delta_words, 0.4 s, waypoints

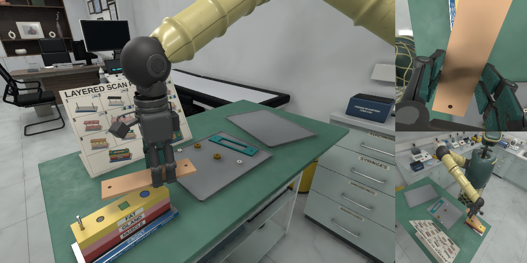R -91 280 377, 0 100 1, -40 -1 92, 55. Camera 431, -1 44 90, 100 2 0

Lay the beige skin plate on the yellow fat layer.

R left 22 down 1 near 46 ccw 19 close 12
